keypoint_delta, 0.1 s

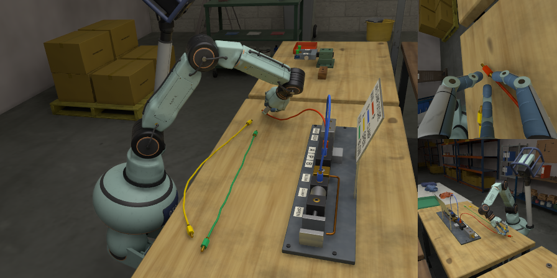R 195 667 1535, -28 68 68, 25 73 -63, 20, tips 0 -18 147, 16 9 147, -16 9 147. Base. Camera 706, -3 46 89, 100 8 0

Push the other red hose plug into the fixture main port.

R497506508499497503502503497i500500500m500501500 B500500500
